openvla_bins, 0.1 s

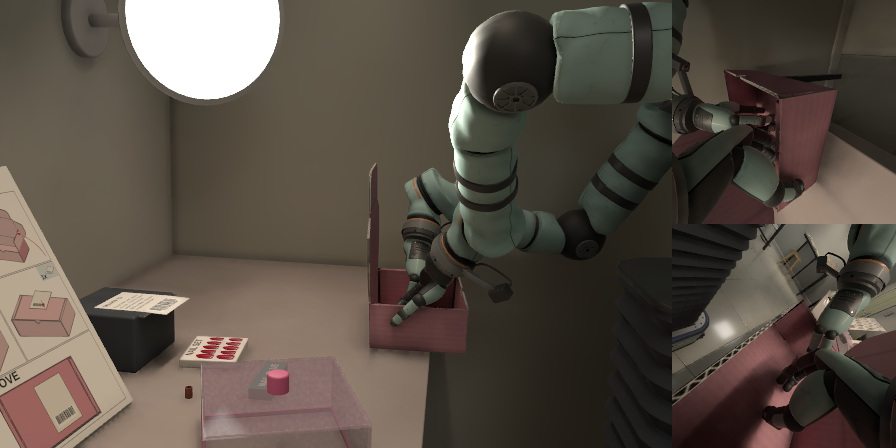R 121 143 1066, -20 95 25, -15 22 -96, 30, tips 12 18 104, 18 61 105, 4 61 105. L 88 136 954, -72 69 2, -9 -8 -99, 22, tips 13 -21 103, 18 -56 104, 4 -55 103. Base. Camera 1120, 3 -98 -17

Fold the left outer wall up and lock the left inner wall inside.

128 128 128 128 128 128 124 128 128 128 128 128 128 128 128 128 126 130 127 142 129 129 9 128 127 128 128 128 128 128 128 128 128 128 128
